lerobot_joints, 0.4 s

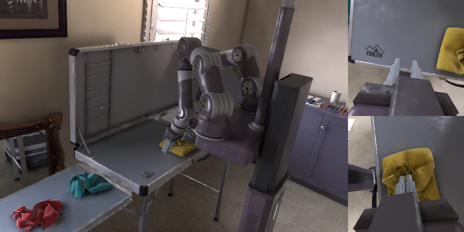R joints 17 36 65 66 59 43 -158, 384 -150 843, -1 61 -79, 100 -3 -4, 6. L joints -31 40 25 130 18 -34 14, 326 76 886, 33 1 -94, 0 -100 -1, 30. Torso joints 789. Base. Camera -388 1158 1580, 50 -78 -37, -81 -58 11
{"right_j1.pos": 16.5, "right_j2.pos": 35.9, "right_j3.pos": 64.8, "right_j4.pos": 66.3, "right_j5.pos": 58.6, "right_j6.pos": 42.9, "right_j7.pos": -158.3, "right_grip.pos": 7, "left_j1.pos": -30.7, "left_j2.pos": 40.3, "left_j3.pos": 25.1, "left_j4.pos": 130.3, "left_j5.pos": 18.3, "left_j6.pos": -33.8, "left_j7.pos": 14.0, "left_grip.pos": 32, "t1.pos": 788.8, "forward.pos": 0.0, "left.pos": 0.0, "turn_left.pos": 0.0}

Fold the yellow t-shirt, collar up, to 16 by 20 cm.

{"right_j1.pos": 17.1, "right_j2.pos": 37.6, "right_j3.pos": 65.1, "right_j4.pos": 64.8, "right_j5.pos": 59.1, "right_j6.pos": 42.4, "right_j7.pos": -159.3, "right_grip.pos": 7, "left_j1.pos": -30.7, "left_j2.pos": 40.4, "left_j3.pos": 25.1, "left_j4.pos": 130.3, "left_j5.pos": 18.4, "left_j6.pos": -33.8, "left_j7.pos": 14.0, "left_grip.pos": 32, "t1.pos": 788.9, "forward.pos": 0.0, "left.pos": 0.2, "turn_left.pos": 0.0}
